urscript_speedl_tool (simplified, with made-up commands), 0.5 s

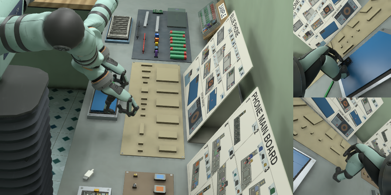R -36 798 1215, 0 100 0, 98 1 -21, 26, tips 13 13 90, 13 66 91, 5 37 62. L -63 827 1419, -3 100 -4, -100 -3 -2, 7, tips 14 -25 90, 15 -52 92, 5 -38 53. Base. Camera 853, 3 52 86, 100 -5 0

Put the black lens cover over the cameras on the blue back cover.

right: speedl(in_tool([0.000, 0.000, 0.000, 0.00, 0.00, 0.00]), a=5)
right: rq_move(172)
right: set_thumb([0.000, 0.000, 0.000])
right: set_index([0.000, 0.000, 0.000])
right: set_middle([0.000, 0.000, 0.000])
left: speedl(in_tool([0.000, -0.001, 0.004, 0.00, 0.00, 0.00]), a=5)
left: rq_move(255)
left: set_thumb([-0.001, 0.004, 0.003])
left: set_index([0.000, -0.005, 0.003])
left: set_middle([0.000, 0.000, 0.000])
set_base([0.000, 0.000, 0.000])
